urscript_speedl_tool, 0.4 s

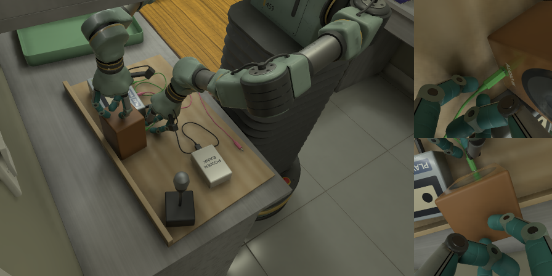R -177 638 573, -2 100 0, -20 0 -98, 31, tips 0 28 102, 13 8 147, -22 17 149. L -106 767 629, -49 87 -8, -59 -40 -70, 23, tips 0 -29 102, 13 -8 146, -13 -7 147. Base. Camera 1578, 8 79 61, 100 -10 0

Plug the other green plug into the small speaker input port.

speedl(in_tool([0.000, 0.000, 0.000, 0.00, 0.00, 0.00]), a=5) # right
rq_move(186) # right
set_thumb([0.000, 0.000, 0.000]) # right
set_index([0.000, 0.000, 0.000]) # right
set_middle([0.000, 0.000, 0.000]) # right
speedl(in_tool([0.000, 0.000, 0.000, 0.00, 0.00, 0.00]), a=5) # left
rq_move(240) # left
set_thumb([0.000, 0.000, 0.000]) # left
set_index([-0.035, 0.020, -0.017]) # left
set_middle([0.034, 0.019, -0.017]) # left
set_base([0.000, 0.000, 0.000])
